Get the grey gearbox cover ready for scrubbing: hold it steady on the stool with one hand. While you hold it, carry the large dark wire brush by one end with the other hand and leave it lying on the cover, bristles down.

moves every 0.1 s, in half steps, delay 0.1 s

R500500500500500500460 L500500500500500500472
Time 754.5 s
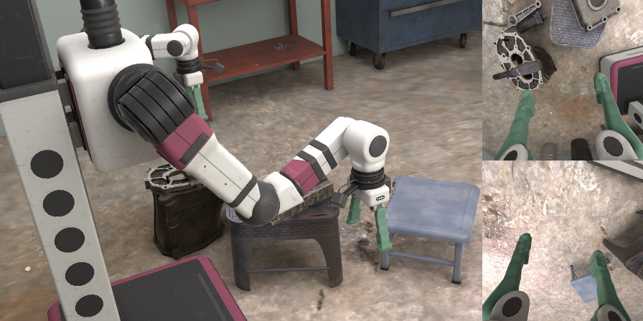C527 R553681508500600500463500593100e497644491 L457658642500600500537500407100e395602634

R502492522508506499460 L496492504498490504500
R506478560518518498460 L493480515497478508500
R509468586526526499500 L490472521493466511500
R508462598532530503500 L486468525491458513500
R504458602535532507460 L485464528493454515500
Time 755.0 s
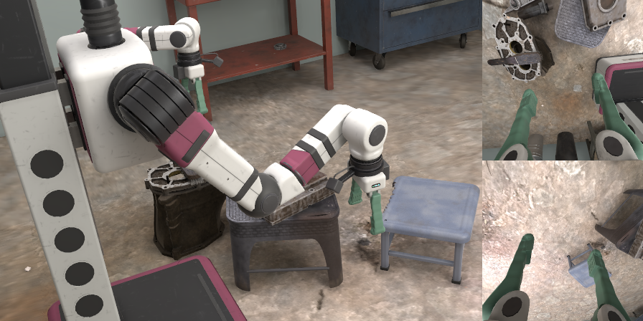C527 R554674524502598518480483597085e499641496 L455653646493600494558500419087e398595637

R502456602533532509460 L485462528493454513500
R500452600533530511460 L487462527491454511500
R496450601534530515460 L486464525491454511500
R494448599532530519460 L486464525491454509500
R492448597532530523465 L487462527491454507500
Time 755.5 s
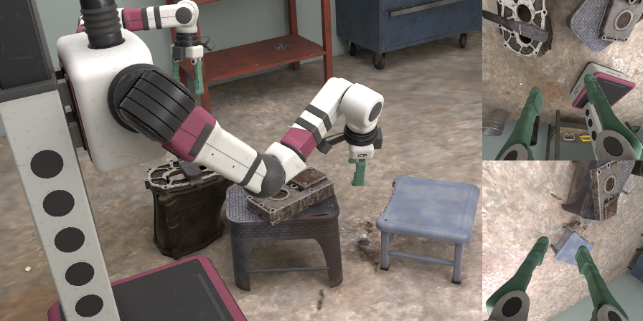C527 R554661552499589546512455588040e502635504 L451643653488597482588502452072e401585639

R490444598533530525500 L487462527490454505500
R490442596531528529500 L489462527488454505500
R487440594529526531500 L489462527488452503500
R485440592527526533500 L489464527488452501500
R481438590526526538500 L489462527488456499500
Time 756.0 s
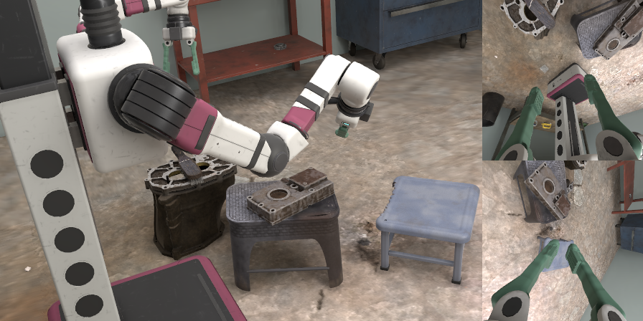C527 R550646578492572569548443566014e504627512 L448632661496594467600502496072e402578639

R481436588524524542500 L491462527488458497500
R481434588525524544500 L490466525488460497500
R479434587523522546500 L490470521488466497500
R476432583521520548500 L492474519489472495500
R474430583519520552500 L496480517491476495500
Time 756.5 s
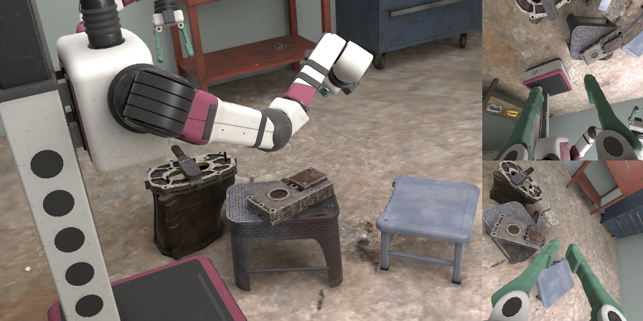C527 R544628603481551584582460542014e507616519 L445623668513590458595500531072e404576639

R476434579515518551500 L497486510494484499500
R477440571513516549500
R482448558512514543500 L500500500500500500500
R485456546510510537500
R489470531507506525500
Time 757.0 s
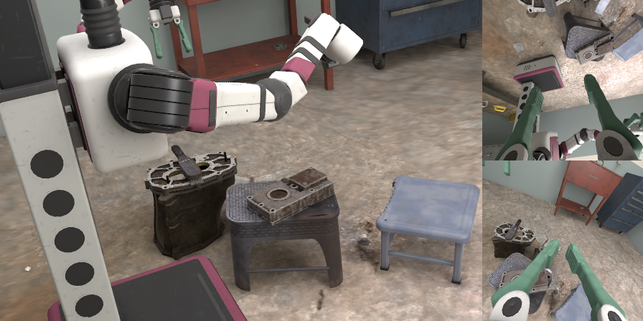C527 R538614619476533591596493528014e508606525 L445621669517588456593500537072e404576639

hold
hold
hold
R500502500
R500506500e500506500 L500506500e500506500
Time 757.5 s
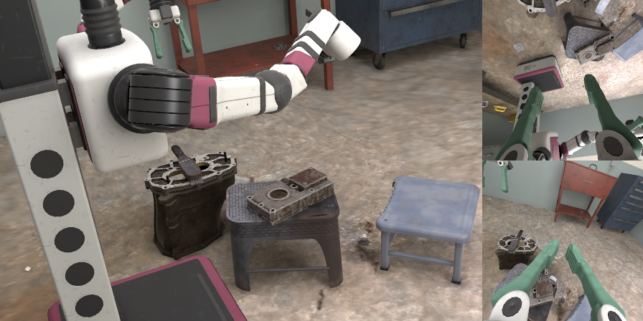C527 R537611622475529592597500526014e509602526 L445621669517588456593500537072e404576639

R500514500e500514500 L500514500e500514500
R500522500e500520500 L500522500e498520500
R500528500e500526500 L500526500e498526500
R500532500e500532500 L500532498e500532500
R502538500e500538500 L500540498e498538500
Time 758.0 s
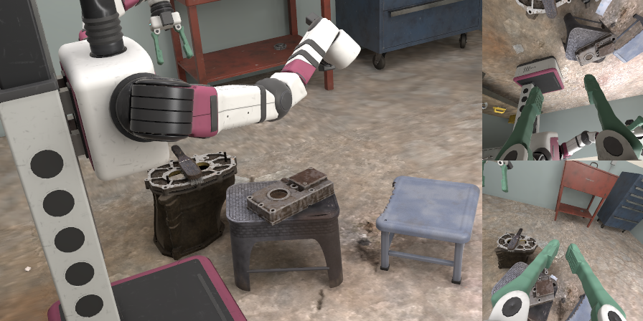C527 R537617622475529592597500526014e509606526 L445627669517588456593500537072e404580639

R502544500e500540500 L500544500e500542500
R500548500e500542500 L500548500e500544500
R500544500e500542500 L500544500e500542500
R500538500e500542500 L500538500e500540500
R500540498e500542500 L500538500e500540500
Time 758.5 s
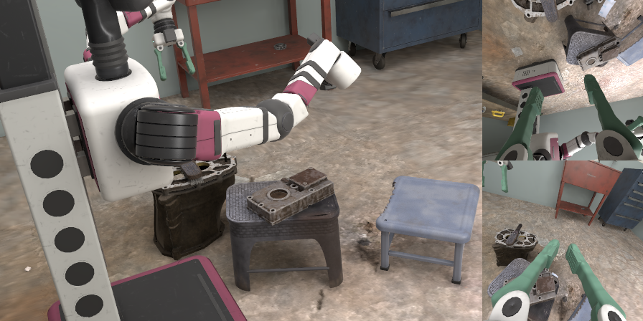C527 R537630622475529592597500526014e509620526 L445640669517588456593500537072e404594639

R500538498e500538500 L500538500e500538500
R500534500e500534500 L500536500e500536500
R500536500e500536500 L500536500e498536500
R500538500e500538500 L500536498e498536500
R500536500e500538500 L500536500e500536500
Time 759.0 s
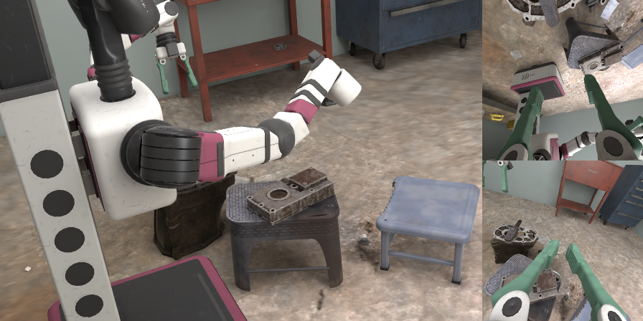C527 R537641622475529592597500526014e509631526 L445651669517588456593500537072e404605639

R500536500e500536500 L500536500e500536500
R500536500e500536500 L500536500e500536500
R500536500e500538500 L500536500e500536500
R500536500e500538500 L500538500e500538500
R500538500e500538500 L500538500e500538500
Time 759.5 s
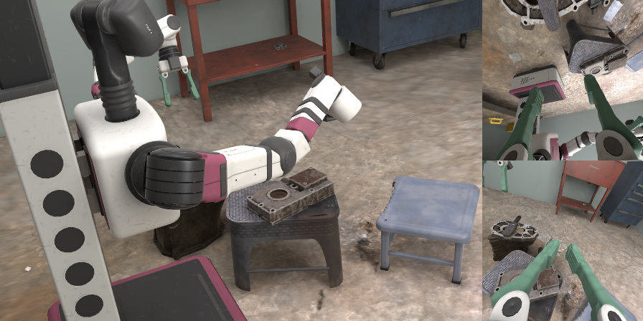C527 R537651622475529592597500526014e509641526 L445661669517588456593500537072e404615639

R500538500e500538500 L500538500e500538500
R500538498e500538500 L500538500e500536500
R500532498e500534500 L500530498e500532500
R500532500e500534500 L500530498e500532500
R500534500e500536500 L500536500e500536500
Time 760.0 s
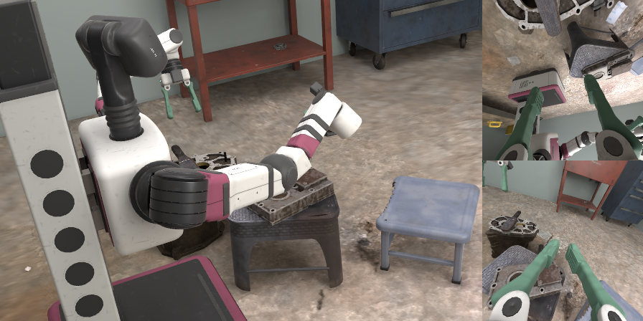C527 R537660622475529592596500526014e508649526 L445670669517588456593500537072e404623639

R500538500e500536500 L500538500e500538500
R500538500e500536500 L500536500e500536500
R500534500e500536500 L500534500e500536500
R500532500e500536500 L500534500e500536500
R500538500e500538500 L500538500e500538500
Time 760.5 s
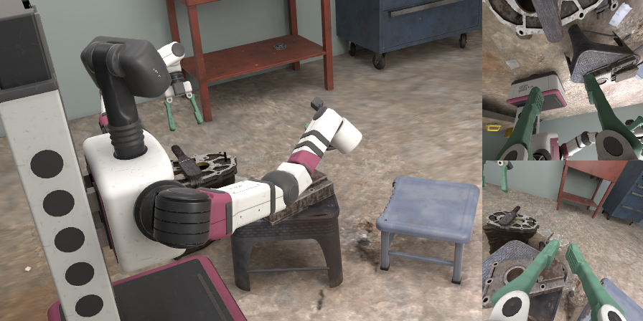C527 R537671622475529592597500526014e508661526 L445681669517588456593500537072e404635639

R500538500e500538500 L500538500e500538500
R500536500e500538500 L500536500e500536500
R500538498e500538500 L500536500e500536500
R500536498e500536500 L500536500e500534500
R500530500e500532500 L500532500e500532500
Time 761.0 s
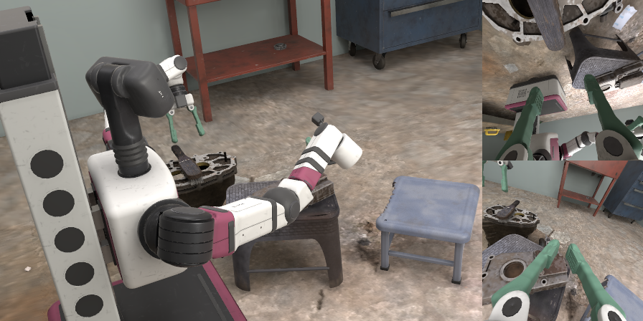C527 R537682622475529592597500526014e508671526 L445692669517588456593500537072e404645639

R500532500e500532502 L500532500e500532500
R500532500e500532500 L500530500e500532500
R500534500e500534500 L500532500e500532500
R500532500e500534500 L500532500e498532500
R500532500e500534500 L500532500e500532500
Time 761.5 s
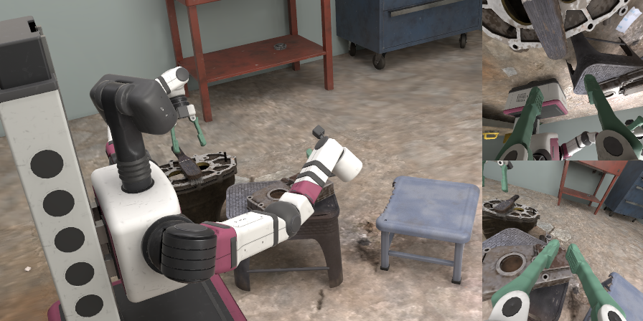C527 R537690622475529592597500526014e508678526 L445700669517588456593500537072e404653639

R500532500e500534500 L500532498e500532500
R500534500e500534500 L500536500e500536500
R500534500e500534500 L500534500e500536500
R500532500e502534500 L500532500e500534500
R500528500e502534500 L500528500e500532500
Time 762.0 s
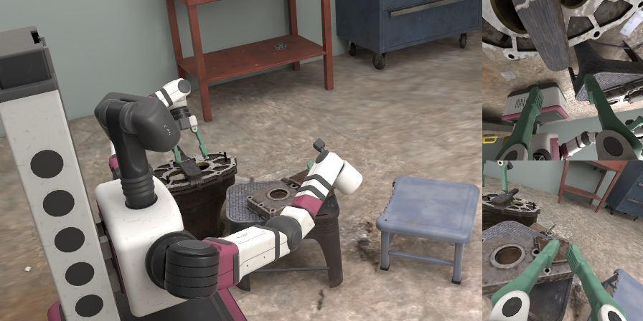C527 R537700622475529592596500526014e509690526 L445710669517588456593500537072e404664639

R500522500e502532500 L500522500e500528500
R500516500e502522500 L500516500e500520500
R500508500e500510500 L500508500e500510500
hold
R500502498
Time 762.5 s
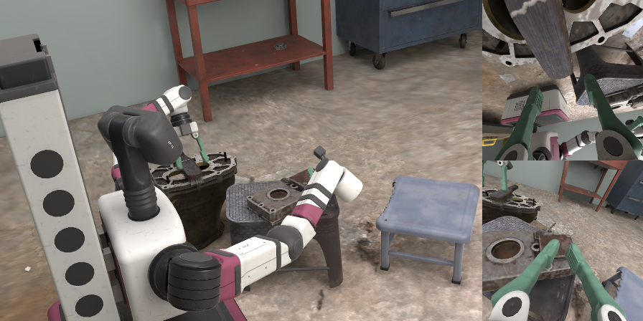C527 R537703622475529592597500526014e509695526 L445714669517588456593500537072e404668639

hold
hold
hold
R500518500 L497518508
R498536498 L494536517
R498540498 L494544519
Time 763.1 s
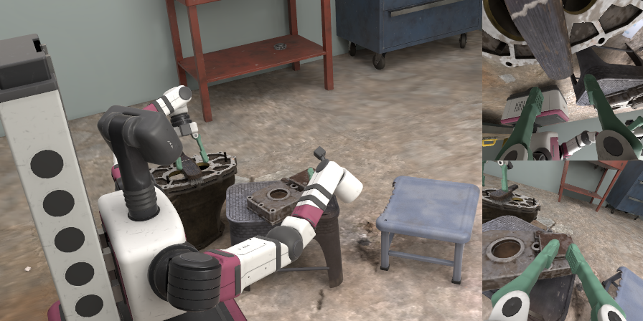C527 R537706622475529592596500526014e508696526 L445716670517588456593500537072e406672640

R500532498500502500500 L494540517
R502528500 L495536515
R500526500 L497532510500502500491
R500518500 L497526508
R500514500 L497520506
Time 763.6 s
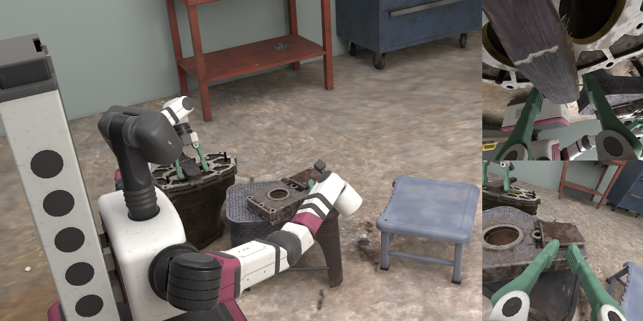C527 R537715622476529593597500525014e507698526 L443726674517588456593500537072e411681641

L498510504
R502510498
L500502500
L500502500500500500472
hold
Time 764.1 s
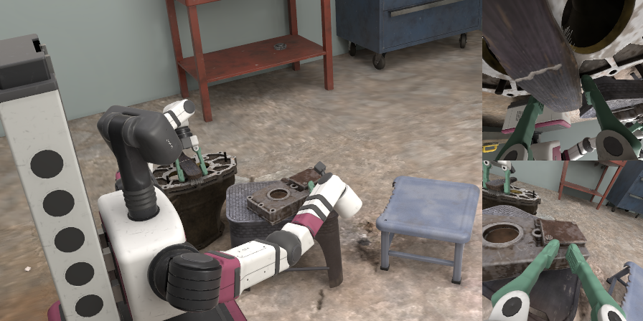C527 R537715622476528593597500526014e508698526 L443728675517588456593500536062e411682641

hold
hold
R500510500
hold
hold
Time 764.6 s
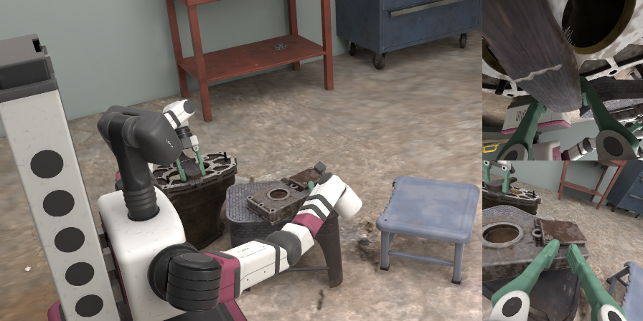C527 R537715622476528593597500526014e508698526 L443728675517588456593500536047e411682641

hold
R502514500 L503470494
R502516500 L509438485
L525426465502496502500
L545432445500494500500
R500516498 L564448433498490498500
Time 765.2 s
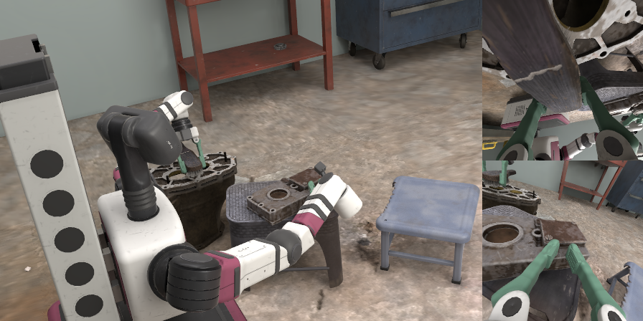C527 R537715622475528593597500526014e508697526 L447716669518589457592500538047e404669639

L575464430496486498500
L581474429496484498500
L585478429496484496500
L587486431496486496500
L587490431498486498500
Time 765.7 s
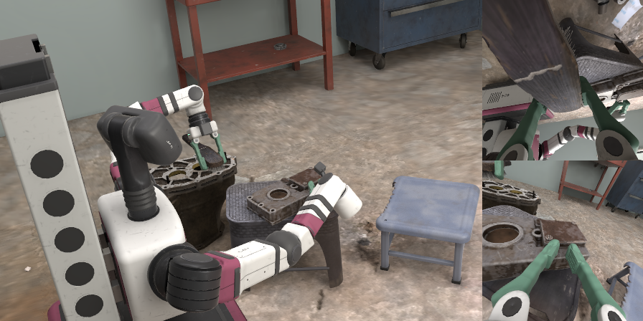C527 R537715622476528593597500526014e508698526 L465708652523588458587500548047e403661638

L587496429498486498500
L589498429498486496500
L589502431498486496500
L589504431498486498500
L587506429500486498500
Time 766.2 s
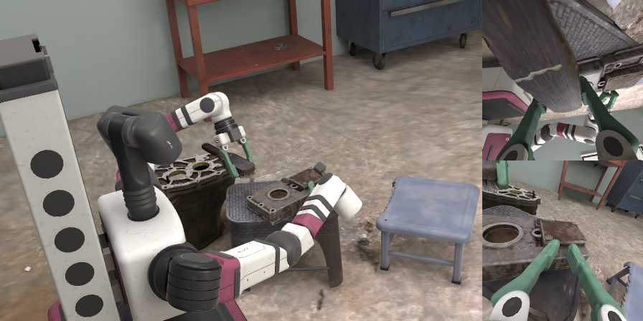C527 R537715622476528593597500525014e508698526 L491706631530587460580500560047e421684642

L585506429500486498500
L578508436500486498500
L569510445500488500500
L554508456500492500500
L539506466500494500500
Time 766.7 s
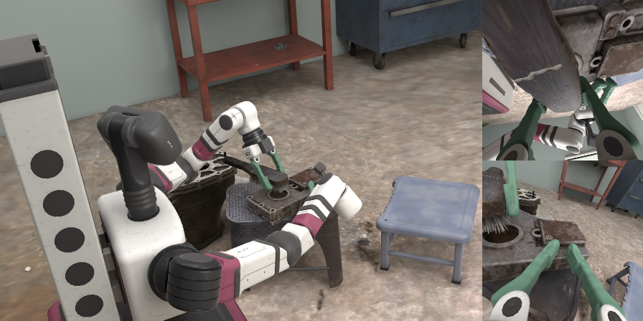C527 R537715622476528593597500525014e508698526 L512708613535587464572500569047e448703632

L522504482500496500500
L508504495
hold
hold
hold
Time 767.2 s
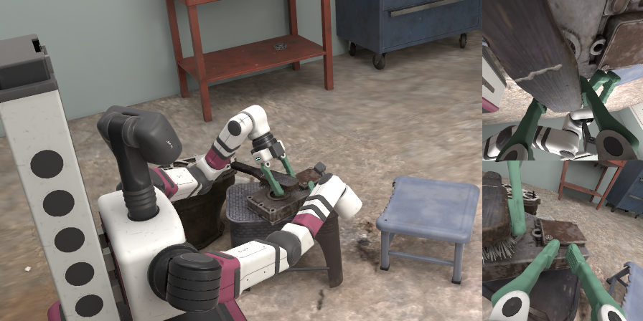C527 R537715622476528593597500525014e508698526 L516709610536586465570500571047e452706630

hold
L500502502
L500504502
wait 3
L500514502
L500524502
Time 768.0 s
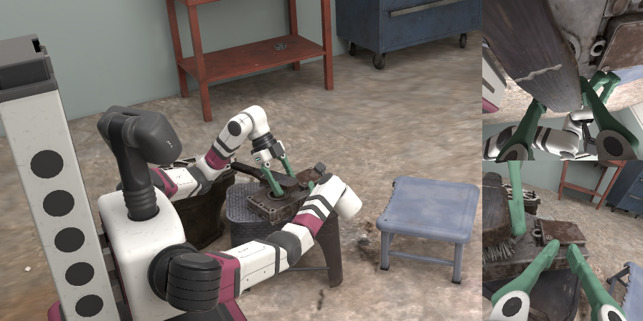C527 R537715622476528593597500525014e508698526 L516710610536587465570500571047e452706629

L500526500502500502500
L500522500
L500518502
L502514502500500502500
L500510500
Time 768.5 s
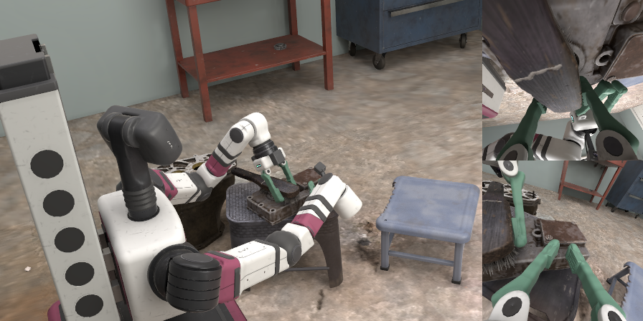C527 R537715622476528593597500525014e508698526 L516715611535587466570500571047e452710627

hold
hold
L502508500500500500523
hold
hold
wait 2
